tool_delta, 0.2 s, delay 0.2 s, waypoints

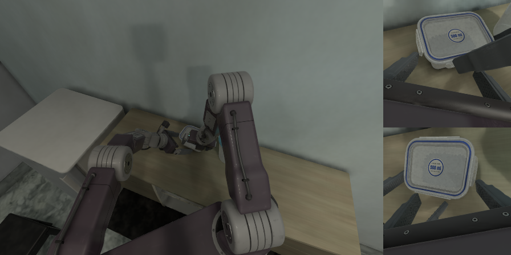R 19 753 525, -20 90 39, 95 27 -13, 110. L -44 775 551, 59 70 41, 56 2 -83, 110. Camera 820, 0 76 64, 100 0 0

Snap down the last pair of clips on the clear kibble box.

R504483508507501497499 L505520507493501504500
